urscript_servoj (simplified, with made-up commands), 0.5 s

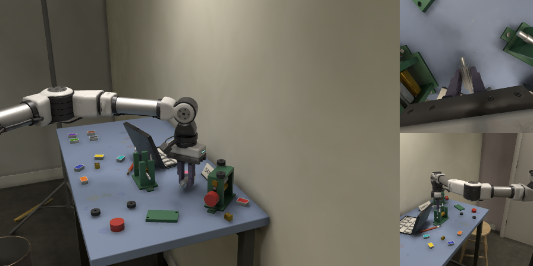R joints -31 91 93 70 88 87 112, 868 -48 34, 0 0 -100, -48 88 0, 22. Torso joints 606. Base. Camera 304 -1002 603, 51 79 -35, 84 -54 0
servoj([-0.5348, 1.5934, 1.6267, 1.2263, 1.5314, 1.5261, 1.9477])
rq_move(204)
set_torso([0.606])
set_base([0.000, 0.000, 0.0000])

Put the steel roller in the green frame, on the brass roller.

servoj([-0.6320, 1.7348, 1.5328, 1.3418, 1.4202, 1.6438, 1.5506])
rq_move(255)
